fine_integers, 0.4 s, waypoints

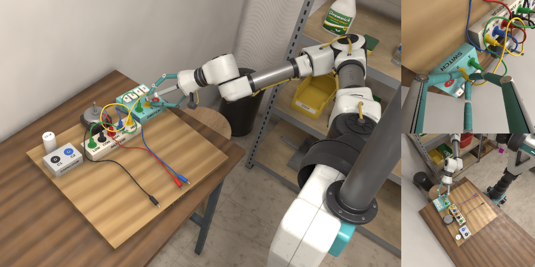R 648 -260 908, 69 29 -66, 62 22 75, 14, tips 0 -21 199, 8 4 197, -8 4 197. Camera 64 488 1807, 30 -60 -74, -81 -57 13
64826,-26049,90805,14275,20712,9614,1356,0,-2148,19947,814,390,19721,-801,415,19689

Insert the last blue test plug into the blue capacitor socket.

62120,-25417,94962,15303,21308,8679,2647,0,-1935,19949,1702,954,19975,-1658,965,19931
